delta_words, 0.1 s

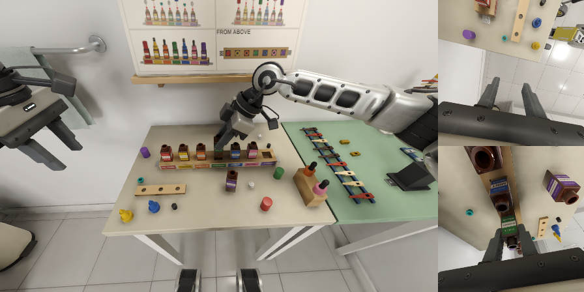R 1 297 316, -50 87 -2, 5 0 -100, 28. L -312 221 197, 0 100 0, 5 0 -100, 43. Base. Head 0 45. Camera 393, 0 71 71, 100 0 0

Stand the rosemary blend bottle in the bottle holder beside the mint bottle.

R down 5 tipaway 0 close 27 L right 0 B500500500
